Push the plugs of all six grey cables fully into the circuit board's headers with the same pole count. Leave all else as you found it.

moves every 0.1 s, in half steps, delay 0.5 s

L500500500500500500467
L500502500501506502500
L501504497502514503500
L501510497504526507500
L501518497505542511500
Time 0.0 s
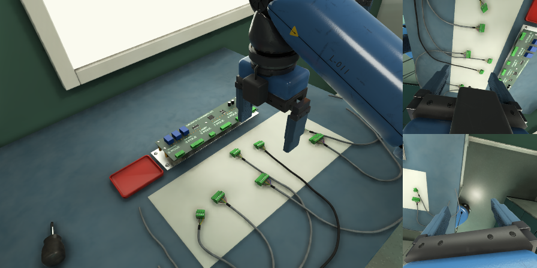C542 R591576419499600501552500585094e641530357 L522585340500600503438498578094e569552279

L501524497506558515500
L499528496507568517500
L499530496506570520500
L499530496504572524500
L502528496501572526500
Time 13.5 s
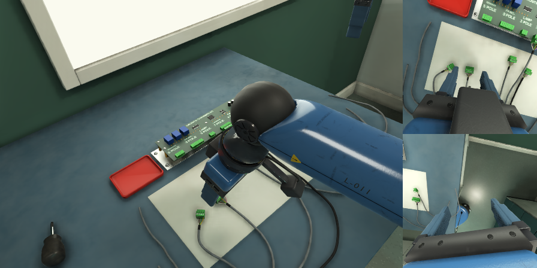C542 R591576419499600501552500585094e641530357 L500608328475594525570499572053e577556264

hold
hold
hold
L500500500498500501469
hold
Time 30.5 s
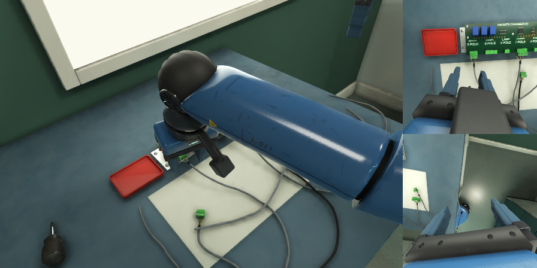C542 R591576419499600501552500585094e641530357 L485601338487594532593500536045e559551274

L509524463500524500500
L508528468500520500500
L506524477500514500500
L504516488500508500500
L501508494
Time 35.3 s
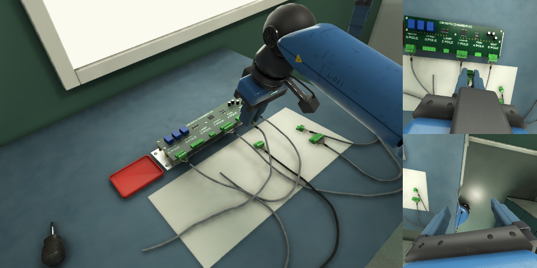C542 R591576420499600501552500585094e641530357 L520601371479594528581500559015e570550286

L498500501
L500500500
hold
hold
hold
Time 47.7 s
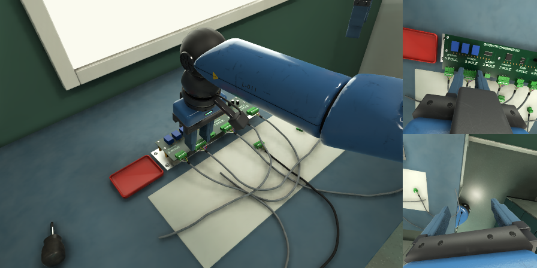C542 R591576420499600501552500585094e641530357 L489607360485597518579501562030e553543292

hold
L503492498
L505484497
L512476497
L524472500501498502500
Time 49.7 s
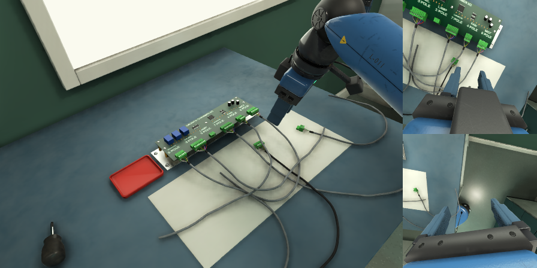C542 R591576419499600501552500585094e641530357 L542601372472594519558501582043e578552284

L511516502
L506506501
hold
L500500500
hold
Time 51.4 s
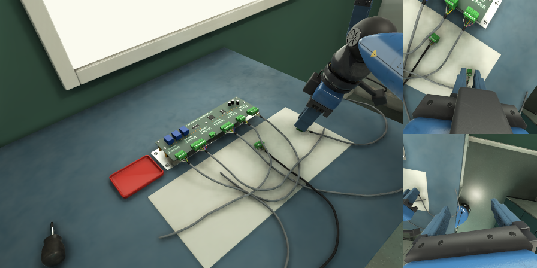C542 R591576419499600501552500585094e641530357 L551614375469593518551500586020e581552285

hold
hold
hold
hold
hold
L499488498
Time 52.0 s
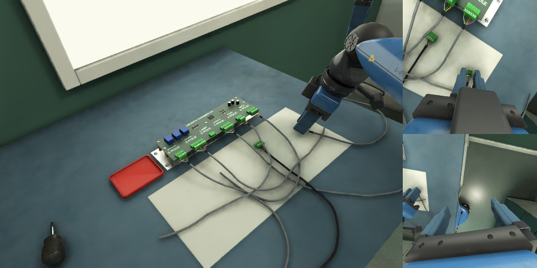C542 R591576419499600501552500585094e641530357 L551615375469593518551500586011e581552286

L495476496500502500500
L489462495500504500500
L485448496500506500500
L474448491500508500500
L461458485500510500500
L441474480500514500500
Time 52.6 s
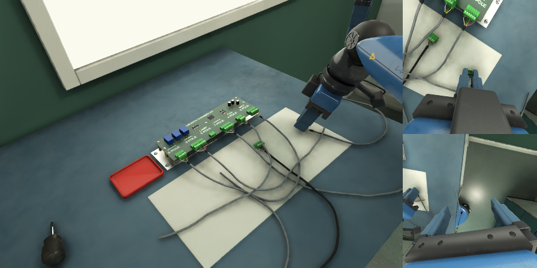C542 R591576420499600501552500585094e641530357 L550612375469593519552500586011e581552285

L424486474499518498500
L414494469498518501500
L408496468498518501500
L409498470500518500500
L412498470500518500500
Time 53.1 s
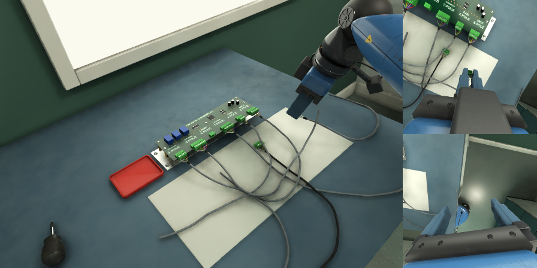C542 R591576419499600501552500585094e641530357 L541601372471593522560500580011e578553282

L416502472501518502500
L425508478501514502500
L443520495500510500500
L461532507
L477532513499502503500
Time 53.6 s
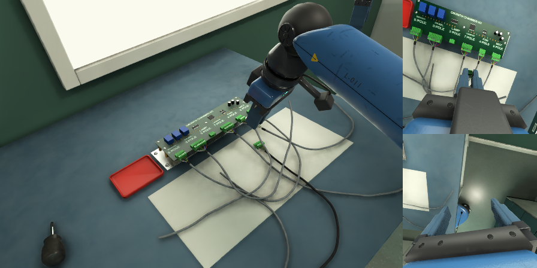C542 R591576419499600501552500585094e641530357 L516600363476594526573500568011e571552280

L487522513
L494510509
L498504504
hold
hold
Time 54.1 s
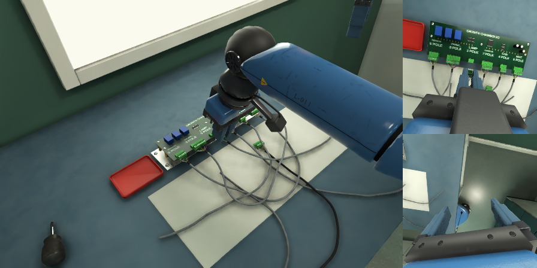C542 R591576419499600501552500585094e641530357 L502606362478594528579500562011e564550283

hold
hold
hold
L498498504
L494498506
L494500506
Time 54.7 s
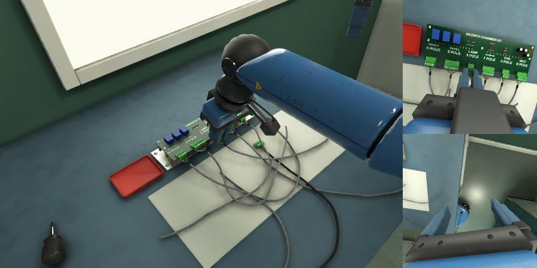C542 R591576419499600501552500585094e641530357 L501608364478593528579500562011e563549284

L494500506
L494500509
L492500510503500501500
L492502513504500502500
L488502515505500504500
hold
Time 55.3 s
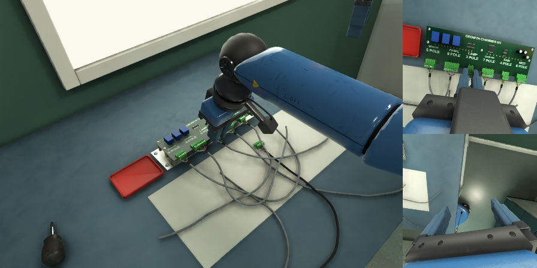C542 R591576419499600501552500585094e641530357 L500608365478593528579500562011e562549286

L489502512
hold
hold
L492502510
hold
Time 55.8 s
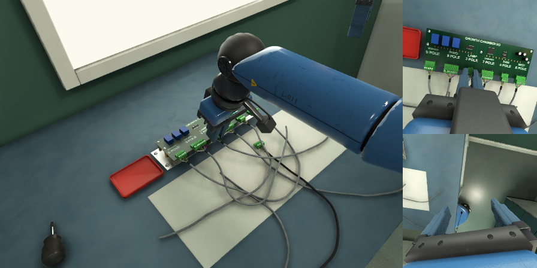C542 R592576419499600501552500585094e641530357 L499608366477593529579500562011e562548287

L494502509
L496500505501500502500
L498500501500500500500
L500498500499500498500
L502498499
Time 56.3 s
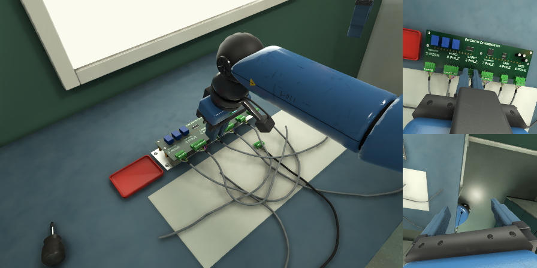C542 R591576419499600501552500585094e641530357 L499608366478593529579500562011e561548287

L503498498
R502498499
hold
hold
L502498499500500500510
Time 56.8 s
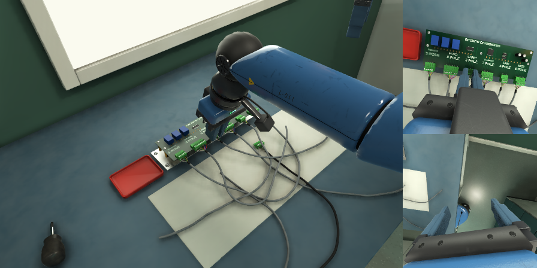C542 R591576420499600501552500585094e641530357 L499608366478593528579500562011e561548287

hold
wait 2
L502492499
L502484496499500498540
L508468490499500498540
L513450484500500500535
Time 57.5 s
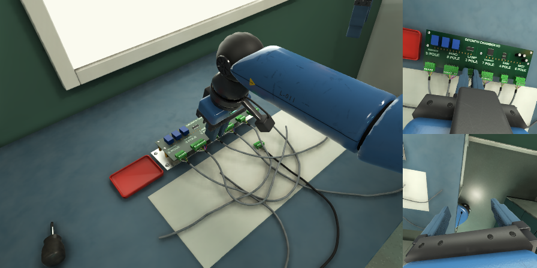C542 R591576419499600501552500585094e641530357 L499608366478593528579500562021e562548287

L519438475
L525428466
L529428464
L527432465
L521448474
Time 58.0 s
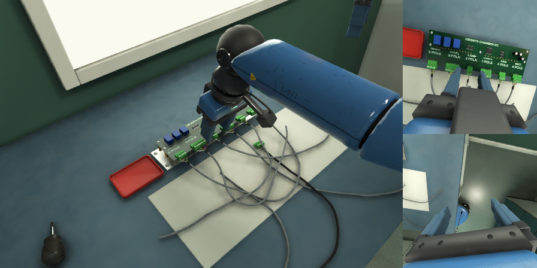C542 R591576420499600501552500585094e641530357 L500602364478594528579500562056e563549285

L515468483
L507484493
hold
hold
hold
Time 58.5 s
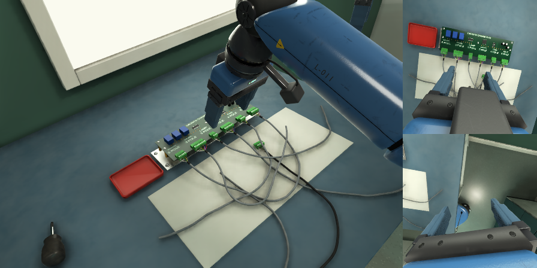C542 R591576419499600501552500585094e641530357 L507583355478593528579500562070e568552279

hold
hold
hold
hold
hold
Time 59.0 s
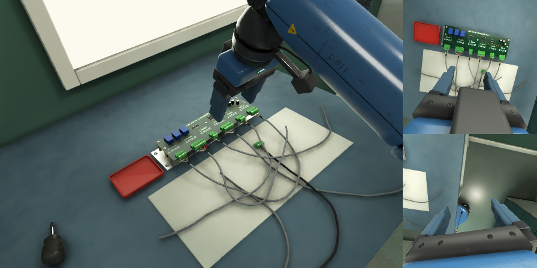C542 R591576420499600501552500585094e641530357 L508580354478594528579500562070e568552279

hold
hold
hold
hold
hold
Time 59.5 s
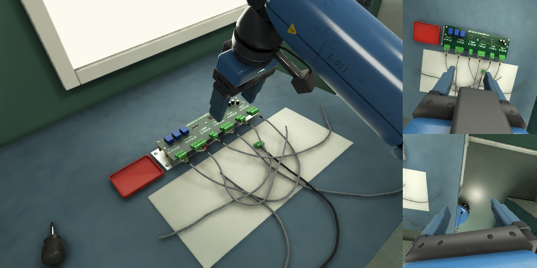C542 R591576420499600501552500585094e641530357 L508580354478594528579500562070e568552279

hold
hold
hold
hold
hold
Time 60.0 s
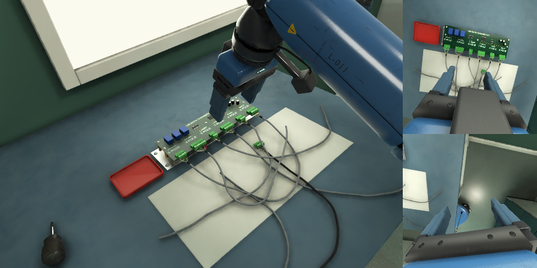C542 R591576420499600501552500585094e641530357 L508580354478594528579500562070e568552279

done
